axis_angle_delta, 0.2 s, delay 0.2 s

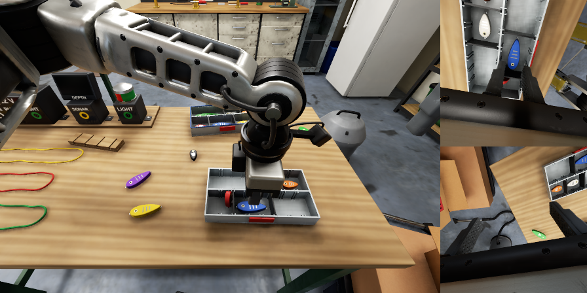R 321 -279 1088, 0 0 -100, 8 100 0, 110. L 317 -36 916, 0 -1 -100, -100 -3 0, 27. Base. Head 6 45. Camera 121 8 1226, 71 8 -70, 11 -99 0

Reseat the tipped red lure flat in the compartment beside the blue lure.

right position: 0.0 0.0 0.0
left position: 0.4 2.7 0.1; rotation: -0.14 -0.10 -0.98 41.6; gripper: 1.9
head: -0.1 -0.1
